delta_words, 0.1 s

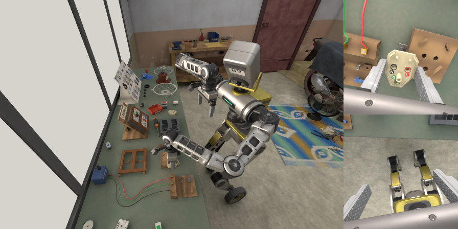R 157 508 667, 0 100 0, -34 0 94, 110. L -31 738 491, 0 100 1, -9 -1 100, 50. Base. Camera 808, -3 63 77, 100 5 0

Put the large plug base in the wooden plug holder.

R right 0 L left 20 down 2 away 43 cw 1 close 10 B500500500
